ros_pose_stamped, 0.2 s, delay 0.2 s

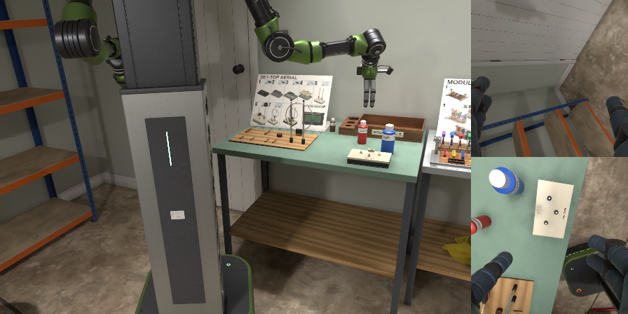R 182 -732 997, -2 -1 -100, -97 23 2, 85, tips 0 -51 145, 12 51 147, -12 50 146. L 315 221 1081, 87 0 -50, -50 0 -87, 126, tips 0 75 145, 12 -74 147, -12 -74 147. Base. Camera -1258 -238 1367, 93 3 -37, 1 -100 -6
right_pose: {position: {x: 0.1820, y: -0.7323, z: 0.9971}, orientation: {x: 0.621, y: -0.784, z: -0.001, w: 0.013}}
right_gripper: {position: 0.0850}
right_thumb: {thumb_x: 0.0000, thumb_y: -0.0513, thumb_z: 0.1451}
right_index: {index_x: 0.0115, index_y: 0.0511, index_z: 0.1466}
right_middle: {middle_x: -0.0115, middle_y: 0.0503, middle_z: 0.1462}
left_pose: {position: {x: 0.3153, y: 0.2214, z: 1.0807}, orientation: {x: -0.612, y: 0.613, z: -0.353, w: 0.354}}
left_gripper: {position: 0.1261}
left_thumb: {thumb_x: 0.0000, thumb_y: 0.0751, thumb_z: 0.1455}
left_index: {index_x: 0.0115, index_y: -0.0740, index_z: 0.1466}
left_middle: {middle_x: -0.0115, middle_y: -0.0740, middle_z: 0.1466}
base: {forward: 0.0000, left: 0.0000, turn_left: 0.000}

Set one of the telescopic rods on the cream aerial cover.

right_pose: {position: {x: 0.2248, y: -0.6819, z: 0.9922}, orientation: {x: 0.866, y: -0.491, z: 0.051, w: 0.084}}
right_gripper: {position: 0.0474}
right_thumb: {thumb_x: 0.0000, thumb_y: -0.0306, thumb_z: 0.1451}
right_index: {index_x: 0.0115, index_y: 0.0318, index_z: 0.1466}
right_middle: {middle_x: -0.0115, middle_y: 0.0304, middle_z: 0.1462}
left_pose: {position: {x: 0.3154, y: 0.2215, z: 1.0809}, orientation: {x: -0.612, y: 0.613, z: -0.354, w: 0.354}}
left_thumb: {thumb_x: 0.0000, thumb_y: 0.0752, thumb_z: 0.1454}
left_index: {index_x: 0.0115, index_y: -0.0741, index_z: 0.1465}
left_middle: {middle_x: -0.0115, middle_y: -0.0741, middle_z: 0.1465}
base: {forward: -0.0001, left: -0.0001, turn_left: 0.000}
